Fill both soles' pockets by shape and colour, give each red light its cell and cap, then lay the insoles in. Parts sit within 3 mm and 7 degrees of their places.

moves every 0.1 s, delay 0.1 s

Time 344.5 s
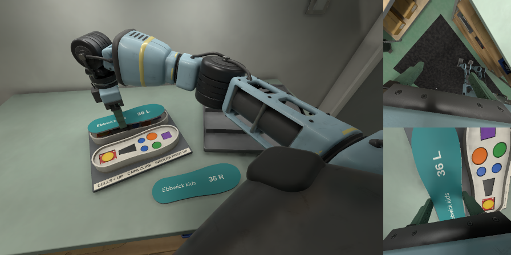C544 R438590347500600500545500411070e513545328 L369529189500600501575500566110e407499126 E459544

R501507500
hold
hold
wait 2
R500502500
R501504500
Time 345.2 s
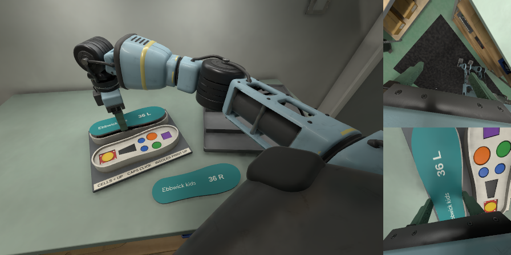C544 R438592347500600500545500411070e513546328 L369529189500600501575500566110e407499126 E459544

R501505500
R501504501
R500504500
R500503500
hold
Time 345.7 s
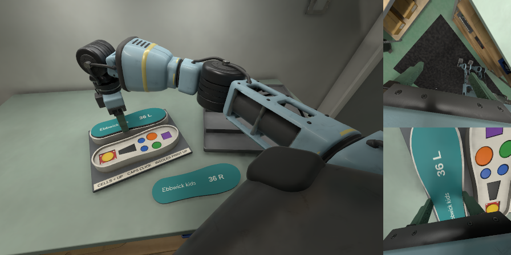C544 R438594347500600500545500411070e513547329 L369529189500600501575500566110e407499126 E459544

R500501500
hold
hold
R500501500500500500510
R500501500499500500506
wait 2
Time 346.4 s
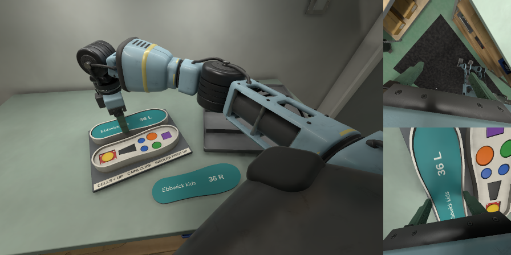C544 R438594348500600500545500411076e513548329 L369529189500600501575500566110e407499126 E459544

R500499499
R500494499
R501490499500498500508
R503489497500495500500
R507492494500490500500
R512496490500483500500
